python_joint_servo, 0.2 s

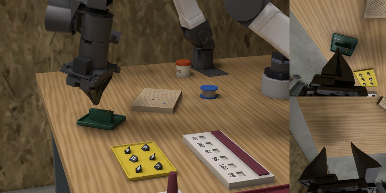R joints 0 25 75 80 89 -1, 397 -295 115, -1 2 -100, -2 100 2, 75. L joints 28 52 46 71 86 73, 484 12 51, 12 -15 -98, -69 70 -19, 1. Camera 754 938 373, -36 -88 -31, -93 38 0
right.servo_j([0.005, 0.435, 1.317, 1.398, 1.546, -0.011])
right.gripper.move(0.075)
left.servo_j([0.489, 0.912, 0.806, 1.246, 1.493, 1.276])
left.gripper.move(0.001)

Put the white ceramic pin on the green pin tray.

left.servo_j([0.489, 0.917, 0.814, 1.239, 1.475, 1.276])
left.gripper.move(0.000)
